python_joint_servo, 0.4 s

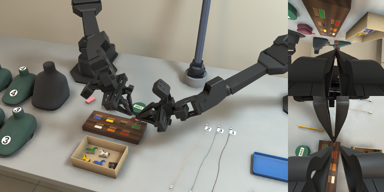R joints 31 19 84 25 70 108, 428 -157 920, -7 41 -91, 99 11 -3, 14. L joints 50 45 64 74 34 -84, 419 -126 899, 6 -91 -41, 99 9 -5, 1. Camera 1137 121 1583, -75 -24 -62, -30 95 -1
right.servo_j([0.539, 0.329, 1.469, 0.431, 1.214, 1.878])
right.gripper.move(0.014)
left.servo_j([0.871, 0.780, 1.117, 1.288, 0.592, -1.470])
left.gripper.move(0.001)

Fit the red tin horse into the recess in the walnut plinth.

right.servo_j([0.546, 0.343, 1.488, 0.437, 1.202, 1.886])
left.servo_j([0.871, 0.780, 1.116, 1.287, 0.593, -1.470])
left.gripper.move(0.000)
